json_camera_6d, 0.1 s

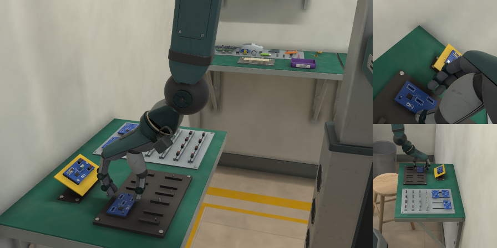R -121 129 676, -4 94 34, -95 -15 27, 38, tips 15 19 125, 21 72 126, 4 73 125. Base. Camera 427, 0 -91 -41
{"arm": {"position": [-0.121, 0.129, 0.676], "rotation": [-0.307, 0.315, -0.898, -0.951, -0.146, 0.274], "gripper": 0.038, "thumb": [0.015, 0.019, 0.125], "index": [0.021, 0.072, 0.126], "middle": [0.004, 0.073, 0.125]}, "base": [0.000, 0.000, 0.000]}

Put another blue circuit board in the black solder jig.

{"arm": {"position": [-0.121, 0.106, 0.666], "rotation": [-0.307, 0.315, -0.898, -0.951, -0.145, 0.274], "gripper": 0.036, "thumb": [0.015, 0.021, 0.125], "index": [0.021, 0.071, 0.125], "middle": [0.004, 0.072, 0.126]}, "base": [0.000, 0.000, 0.000]}
